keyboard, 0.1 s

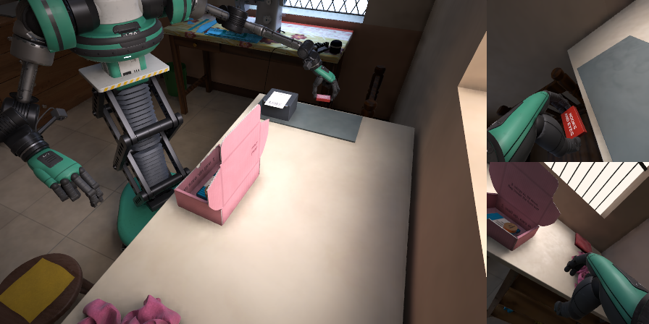R -378 538 484, 18 98 -10, 86 -20 -46, 60, tips 15 9 125, 24 84 126, 6 85 126, -10 41 67, -22 40 60. L 355 662 1191, 0 100 0, -97 0 24, 55, tips 16 -13 124, 24 -83 125, 6 -83 125, -10 -43 56, -22 -42 51. Base. Camera 697, 0 66 75, 100 0 0

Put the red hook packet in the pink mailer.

L> x15 B 4 -15 1.9
